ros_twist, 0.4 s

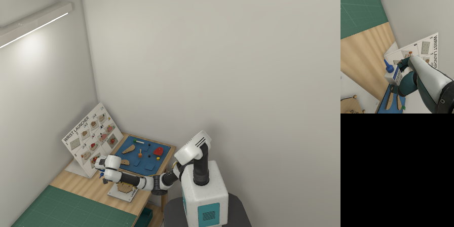R 466 -456 101, -20 -48 -85, 90 -43 3, 40, tips 15 18 124, 24 72 125, 6 72 126, -10 43 56, -22 42 51. Base. Camera 303 868 1450, -13 -79 -59, -99 16 1

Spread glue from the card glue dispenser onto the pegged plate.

twist: {linear: {x: -0.074, y: -0.013, z: -0.006}, angular: {x: -0.82, y: 0.28, z: 0.84}}
gripper: {position: 0.025}
thumb: {thumb_x: 0.000, thumb_y: 0.000, thumb_z: 0.000}
index: {index_x: 0.000, index_y: 0.000, index_z: 0.000}
middle: {middle_x: 0.000, middle_y: 0.000, middle_z: 0.000}
ring: {ring_x: 0.000, ring_y: 0.000, ring_z: 0.000}
little: {little_x: 0.000, little_y: 0.000, little_z: 0.000}
cmd_vel: {linear: {x: 0.000, y: 0.000}, angular: {z: 0.000}}
